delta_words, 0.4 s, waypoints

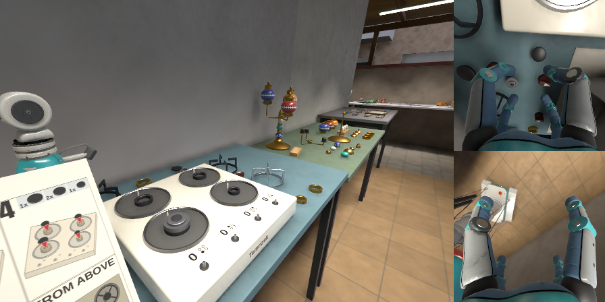R 403 25 66, 0 100 1, 77 1 -64, 126, tips 0 -73 123, 72 0 123, 0 72 123, -72 0 123. L -373 260 366, 0 100 0, 99 0 12, 60, tips 0 37 123, 36 0 123, 0 -36 123, -36 0 123. Base. Head 10 19. Camera 372, 0 32 95, 100 0 0

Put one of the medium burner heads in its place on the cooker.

R right 0 tipaway 0 L left 75 down 7 near 64 ccw 1 open 1t500500500i500500500m500499500r500500500 B500500500
